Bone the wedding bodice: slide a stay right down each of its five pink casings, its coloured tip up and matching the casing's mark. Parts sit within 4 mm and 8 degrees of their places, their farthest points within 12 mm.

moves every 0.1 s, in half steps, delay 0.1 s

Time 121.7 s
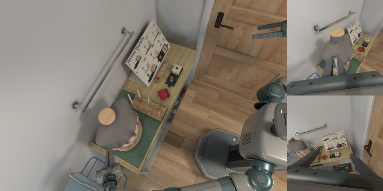C567 R637736443419550532553538576128e745766405 L418764277477560577595496532014e505770217

hold
hold
hold
hold
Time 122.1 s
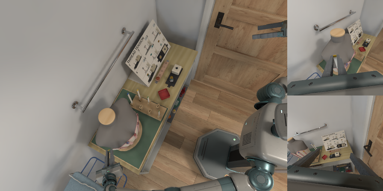C567 R637735443419550532553538576128e745766405 L418764277476560576594496533014e505770217

L504498499
hold
L504500499
hold
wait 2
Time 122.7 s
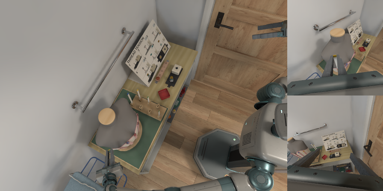C567 R637735443419550532553538576128e745766405 L418765278476560576594496533014e505770217

L502502500
L502510500500502502500
L502516500
L502522502
L502526502
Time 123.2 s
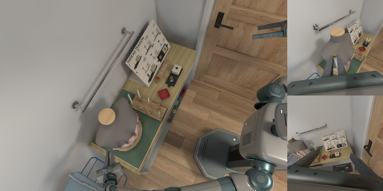C567 R637735443419550532553538576128e745766405 L418766278476560576595496532014e505771217

L503536504
L501556506
L502578510
L502596512
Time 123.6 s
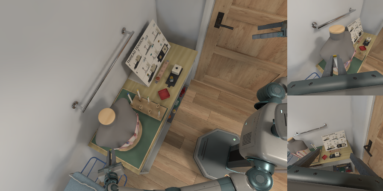C567 R637735443419550532553538576128e745766405 L418773279476560576595497532014e506776216

L502606514
L502612516
L502614516
L502614516
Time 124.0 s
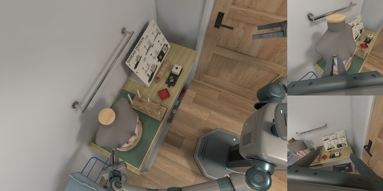C567 R637735443419550532553538576128e745766405 L418791281476560577595497532014e508789216

L502612514
L502606514
L502596512
L501574508
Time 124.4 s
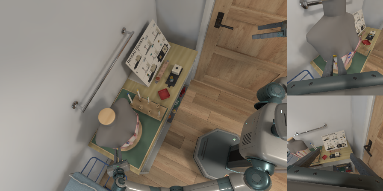C567 R637735443419550532553538576128e745766405 L418810284477560577595496532014e512800216

L501550506
L500526502
hold
hold
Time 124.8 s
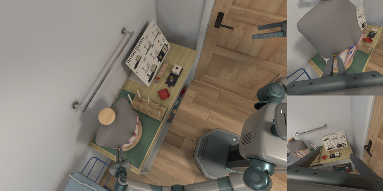C567 R637735443419550532553538576128e745766405 L417821286476560577595496532014e513805218

hold
hold
hold
L502498498
hold
hold
L502498498500500500516
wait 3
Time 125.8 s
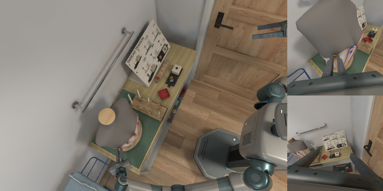C567 R637736443419550532553538576128e745766405 L417822286476560577595496532014e513805218

hold
hold
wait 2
R495494495500498502460 L507486483
R484490490499494506460 L513472466
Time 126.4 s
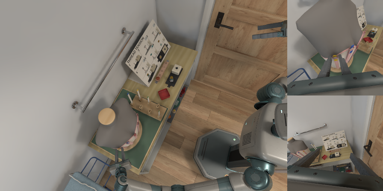C567 R637735443419550532553538576128e745766405 L417822285476560577595496532030e513805218

R465482481496490513460 L521452438
R447472472493484519460 L526438421
R420458458490476528460 L528426409
R398442445486468537483 L530426406
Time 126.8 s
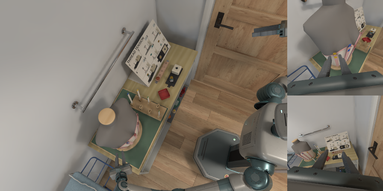C567 R632733441415545526547542578047e743767409 L420815277476560576595497532030e515804211

R380428432479462544500 L528434419
R373418425473458549500 L522450436
R376412422468456552500 L514468461
R385408423461458551500e418512586
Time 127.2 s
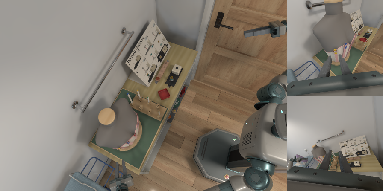C567 R612722430403525503518559579030e733769422 L425804263476560576595497532030e517800201

R395406427457460549500
R403406434455462548500
R408408444450464544500
R412410453446466541500
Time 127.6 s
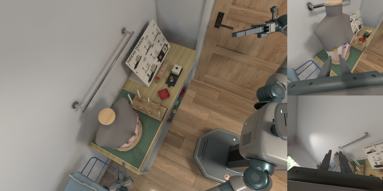C567 R594708419402498479485575565030e719769436 L425802261476560576595496532030e517799200

R415414463443468537500
R419424474442470533500
R435444486451478526500
R453462495464486516500
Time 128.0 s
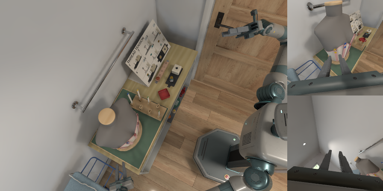C567 R578693411412467465456583533030e703766448 L425802260476560577595496532030e517799200

R469474499475492510500
R476478500479492509500
R476480500479492509500
R472480500479492507500
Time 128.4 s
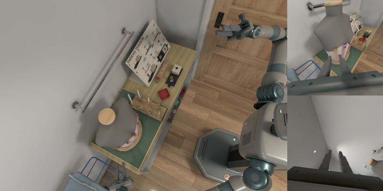C567 R569686410420450467445583508030e692765453 L425802260476560577595496532030e517799200

R452476502467488509500
R428470507451484512500
R407472513437480512500
R392478519431480509500
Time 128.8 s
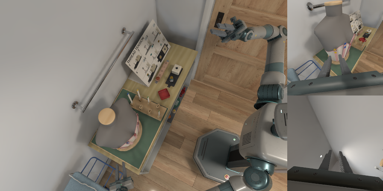C567 R561682411425440472440579489030e683761456 L425802261476560577595496532030e517799200

R378494523428482505500e372386512
R371506526427486501500
R362524526426488495500
R356540523425490489500e338420485
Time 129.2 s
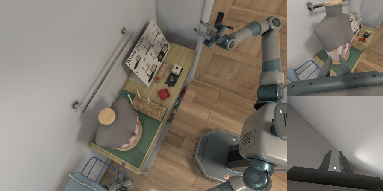C567 R541680415430429491441564451030e663742459 L425802260476560577595496532030e517799200

R351556515427490485500e336432475
R350570510428492481500e337444465
R352582499432494478500e344460460
R357592490437496473500e353470454
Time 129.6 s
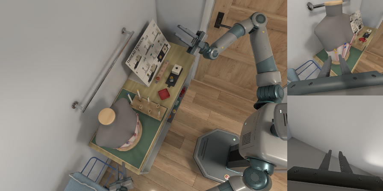C567 R515689418425436516449541424030e636730455 L425802260476560577595496532030e517799200

R363600479441498471500e361480451
R370606472444498468500e368486446
R378612460446498466500e376492443
R385618451450498463500e383496437
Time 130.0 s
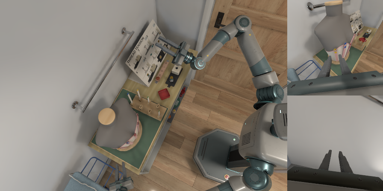C567 R490705415416457534456518412030e612725447 L425802260476560577595496532030e517799199

R392622442453500461500e388500435
R401624435457500458500e394504432
R409628425459500456500e400506429
R420628417463500455500e403508424
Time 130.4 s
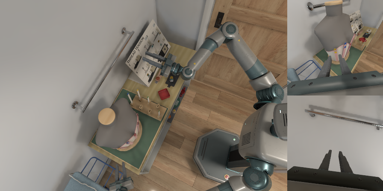C567 R470727406410488542458502409030e592725436 L425802260476560577595496532030e517799199

R431630410464500453500e406510420
R442628404468500450500e410512415
R454630398472500448500e413516410
R465628392473500446500e416518406
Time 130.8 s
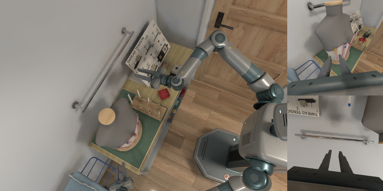C567 R456749391411522541457494410030e576726423 L425802260476560577595496532030e517799199

R477622390477500447500e422522405
R488608397482500450500e428522404
R496588412487500457500
R504562435491500467500
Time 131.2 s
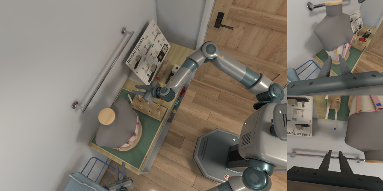C567 R450769374422550537455495411030e563729407 L425802260476560577595496532030e517799199

R507540456494498477500
R508524474498498484500
R506512487
hold
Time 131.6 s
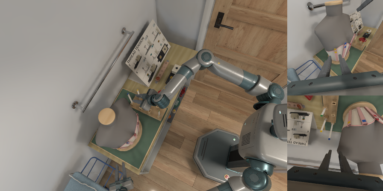C567 R450780362434567534455500411030e558731398 L425802260476560577595496532030e517799199

R504500497
hold
hold
hold
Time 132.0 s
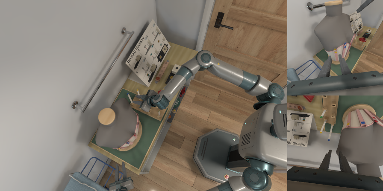C567 R450781361435568534455500411030e557732397 L425802260477560577595496532030e517799199

hold
R505498503
R507496505 L505496503
L507496505
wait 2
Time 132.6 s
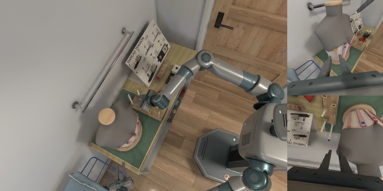C567 R451781362435568534455500411030e557731398 L425802260476560577595496532030e517799199

R504496501
hold
R502498502
R498510511
R491526522
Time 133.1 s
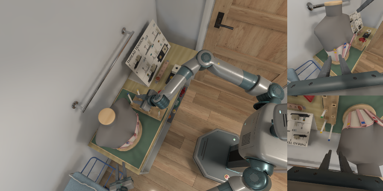C567 R451781362435568534455500411030e557731398 L425802261476560577595496532030e518799199

R482552541498500498500
R473572557e492550513
R466588568497502496500e489560510
R463594571e489562506
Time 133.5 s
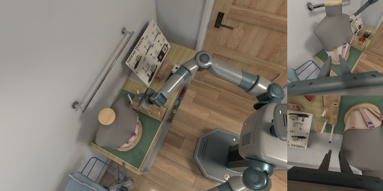C567 R446790369435569533455500411030e557737400 L425802261476560577595496532030e518799199

R462594569498500498500
R462592565498500498500
R468576556
R474558543
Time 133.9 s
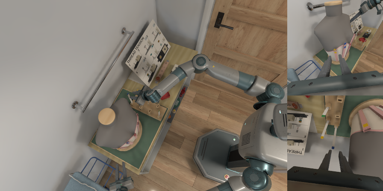C567 R439807380437571533454500411030e555747402 L425802261476560577595496532030e518799199

R486534525
hold
hold
hold
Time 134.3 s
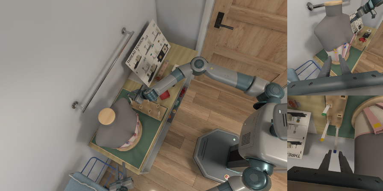C567 R436813385437571532454500411030e554753401 L425802261476560577595496532030e518799199

hold
R495506507
R487516510
R478528516500498500500
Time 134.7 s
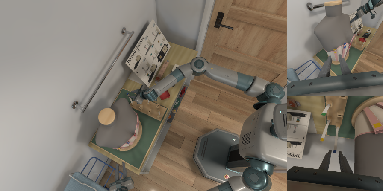C567 R435814385437571532454500411030e554754401 L425802261476560577595496532030e518799199

R475532518
R476528516
R483520511
R493508507
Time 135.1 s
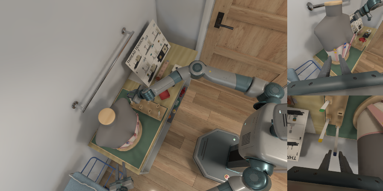C567 R431819387437571532455500411030e552758398 L425802261476560577595496532030e518799199

hold
L504496501
hold
hold
R504498501500500500470
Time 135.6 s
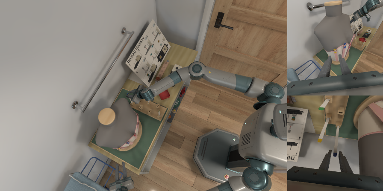C567 R430820388437571532455500411030e552760397 L425802261476560577595496532030e518799199

hold
hold
hold
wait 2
R504478499e498488490
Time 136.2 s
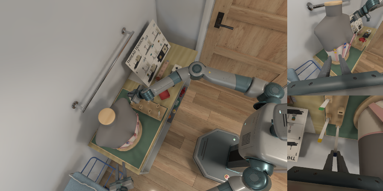C567 R430821388437571532455500411014e552760397 L425802261477560577595496532030e518799199

R506456499e496474490
R506428499
R510414496
R518406487
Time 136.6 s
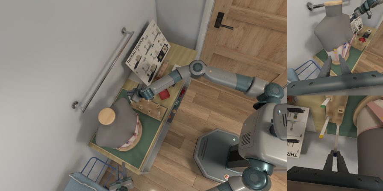C567 R430813388437571532455500411014e552755397 L425802261477560577595496532030e518799199

R528404471
R540400455500498500500e510438500
R548396444500494502500e515436508
R555394437498490502500e520432513
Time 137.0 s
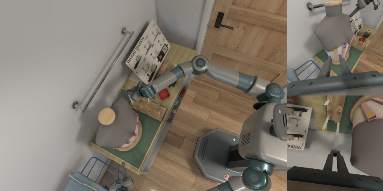C567 R434796382436570532455500410014e554746399 L425802261477560577595496532030e518799199

R560396434498486502500e523438517
R562400433499484504500e525440516
R564402431501482504500e527444514
R565406427501482504500e526446510
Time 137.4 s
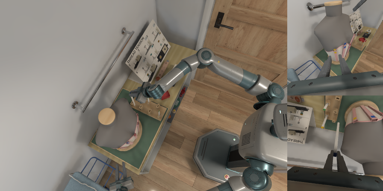C567 R444779370432569526463499407014e559734402 L425802261477560577595496532030e518799199

R567408423501480504500e523448506
R568412418499480504500e523450504
R566414419499480504500e522452499
R562414415499482504500
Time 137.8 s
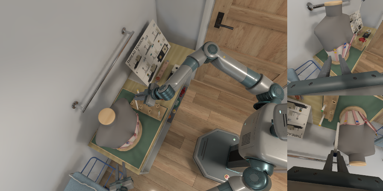C567 R455763357428567518474498403014e564723405 L425802261477560577595496532030e517799199

R552418409499482504500
R531432398501484504500
R510450393501488504500
R490476408500492502500e471488432
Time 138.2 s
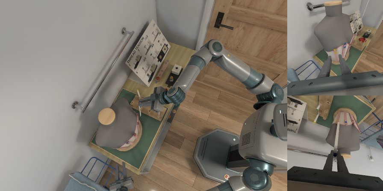C567 R463750340425565510484497401014e566715402 L425802261477560577595496532030e517799199

R481494432
R487504466
hold
R502500502
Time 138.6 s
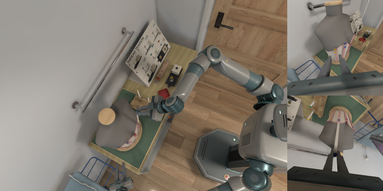C567 R460749329424565509486498401014e562713391 L425802260476560577595496532030e517799199

hold
hold
hold
hold
